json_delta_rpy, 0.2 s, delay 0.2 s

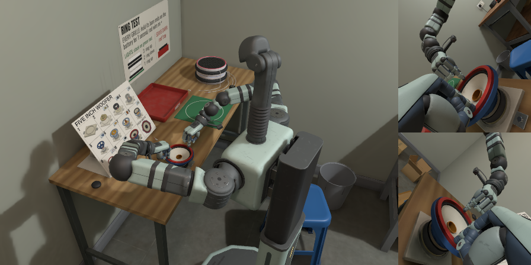R 431 -124 95, 8 33 -94, 20 92 34, 0, tips 18 37 67, 14 40 105, 5 36 62, -9 34 56. L 457 -2 95, -8 -33 -94, 20 92 -33, 0, tips 18 -37 68, 15 -39 104, 5 -37 63, -9 -34 55. Base. Camera -297 824 1089, 46 -65 -61, -81 -58 1

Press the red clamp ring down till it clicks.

{"right": {"position": {"x": 0.1, "y": -0.2, "z": 8.3}, "index": {"index_x": -0.3, "index_y": 0.9, "index_z": 0.7}}, "left": {"position": {"x": 0.7, "y": -0.3, "z": 8.1}, "index": {"index_x": -0.3, "index_y": -1.8, "index_z": 0.9}}}
